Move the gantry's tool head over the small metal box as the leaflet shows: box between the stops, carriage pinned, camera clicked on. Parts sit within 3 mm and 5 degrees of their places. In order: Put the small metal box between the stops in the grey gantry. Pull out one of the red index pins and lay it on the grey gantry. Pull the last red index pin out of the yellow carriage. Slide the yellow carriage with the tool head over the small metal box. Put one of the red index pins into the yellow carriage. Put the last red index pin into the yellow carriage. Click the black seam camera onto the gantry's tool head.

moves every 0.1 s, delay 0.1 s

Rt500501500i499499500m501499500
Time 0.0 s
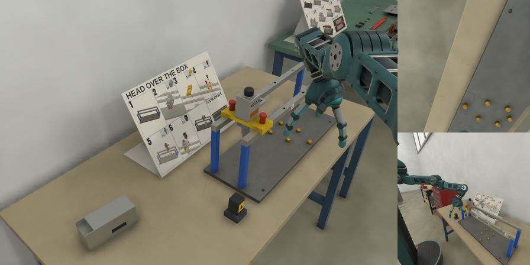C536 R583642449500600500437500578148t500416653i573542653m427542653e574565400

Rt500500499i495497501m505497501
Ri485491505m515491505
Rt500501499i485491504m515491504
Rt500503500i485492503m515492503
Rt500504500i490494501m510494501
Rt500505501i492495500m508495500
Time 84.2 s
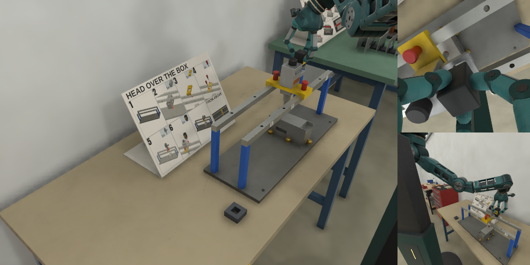C536 R589623531497600496598502481028t500476651i514508651m477514651e605569464

R500504499i482487489m525483485
R500504500i482487489m525483485
R500505500i482487489m525483485
R500505500i482487489m525483485
R500505500i482487489m525483485
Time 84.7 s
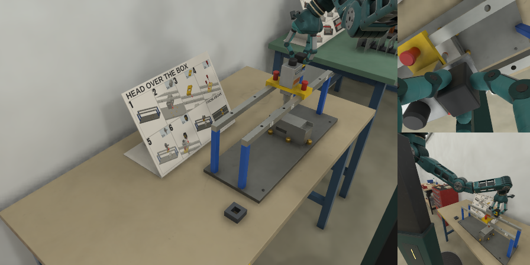C536 R589626531497600496598502481028t500476651i514508651m477514651e605570464

R500504500i482487489m525483485
R500504500i482487489m525482485
R500504500i483487489m525482485
R500504500i483487489m525482485
R500504499i483487489m524482485
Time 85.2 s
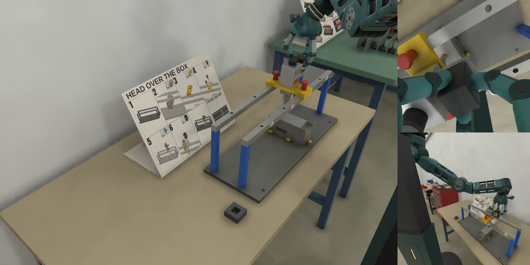C536 R589628531497600496598502481028t500476651i514508651m477514651e605569464

R500504499i483487489m524482485
Ri483487489m524482485
Ri483487489m524482485
Ri483487489m524482485
Ri483487489m524482485
Rt500511496i491493495m513490494
R499502499t500501500i499500500m501500500
Rt500499500i501500500m499500500
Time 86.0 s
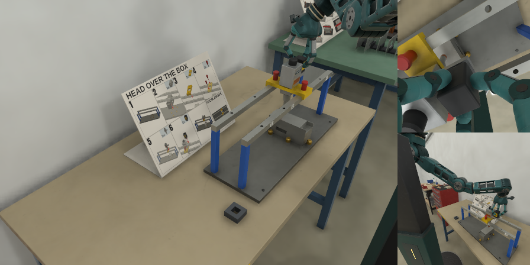C536 R590629531497600497598502481030t500475652i515508652m476514652e605569464

R500502499t500499500i501501500m499500500
Rt500498500i502501500m499501500
Rt500498500i502501500m498501500
Rt500491500i511507500m492504500
Rt500491500i513508500
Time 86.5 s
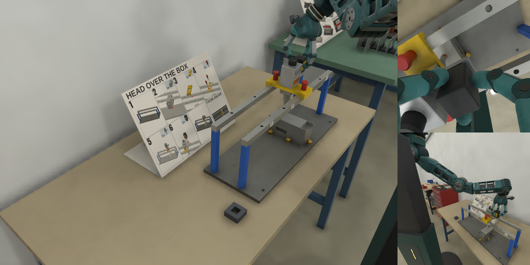C536 R590629531497600496598502481039t500470652i519511652m472516652e605570464

Rt500494500m496502500
Rt500499500m500500501
R500498500i503502501m502499501
R499496500
R500491500
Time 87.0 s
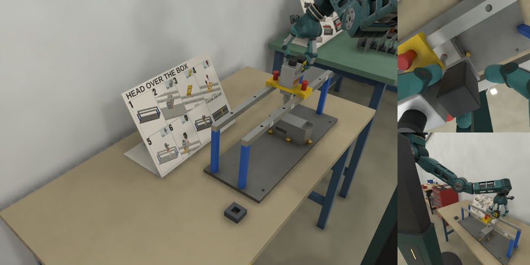C536 R589628531497600496598502481054t500465652i531518652m469518653e605570464

R500485500
R500479501
R500475501500500501500
R502470504
R504464508501500502500
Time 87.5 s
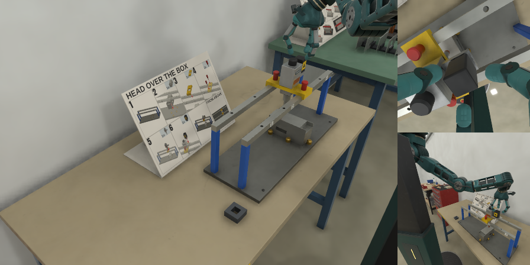C536 R590617532496600497598503481054t500465652i531518653m470518653e605568465

R504459511503499503500
R505457512503499504500
R505462510503499503500
R503473507502500502500
R501485503
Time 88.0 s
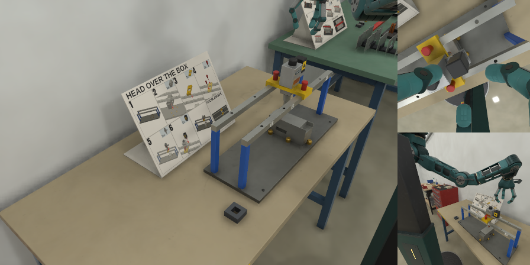C536 R592598537491600502598509483054t500465652i531518653m470518653e608560470

R500493501
hold
R500500500
hold
hold
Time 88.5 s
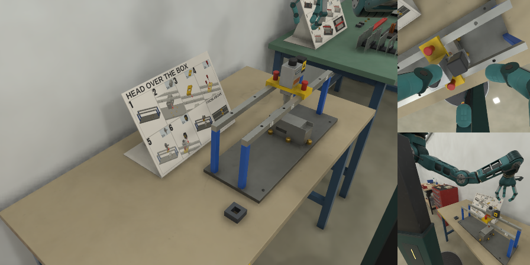C536 R592596538491600502598509482054t500465652i531518653m470518653e609559471

hold
hold
hold
hold
hold
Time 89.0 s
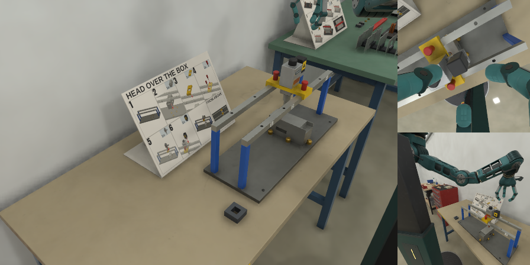C536 R592596538491600502598509482054t500465652i531518653m470518653e609559471

done
